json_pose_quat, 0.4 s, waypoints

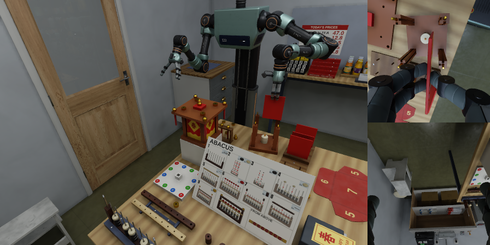R 541 -238 378, 56 0 -83, 0 100 0, 126, tips 0 -75 146, 12 74 147, -12 74 147. L 391 401 306, 8 2 -100, -97 -23 -8, 0, tips 0 8 145, 12 -7 146, -12 -7 146. Base. Camera 1465 702 795, -63 -58 -52, -64 76 -8
{"right": {"position": [0.541, -0.238, 0.378], "rotation": [0.295, 0.001, 0.955, -0.001], "gripper": 0.126, "thumb": [0.000, -0.075, 0.146], "index": [0.012, 0.074, 0.147], "middle": [-0.012, 0.074, 0.147]}, "left": {"position": [0.391, 0.401, 0.306], "rotation": [0.033, -0.784, 0.619, -0.023], "gripper": 0.000, "thumb": [0.000, 0.008, 0.145], "index": [0.012, -0.007, 0.146], "middle": [-0.012, -0.007, 0.146]}, "base": [0.000, 0.000, 0.000]}

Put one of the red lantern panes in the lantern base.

{"right": {"rotation": [0.296, 0.000, 0.955, -0.001]}, "left": {"position": [0.373, 0.371, 0.312], "rotation": [0.026, -0.803, 0.596, -0.014], "thumb": [0.000, -0.011, 0.135], "index": [0.012, 0.008, 0.139], "middle": [-0.012, 0.008, 0.139]}}
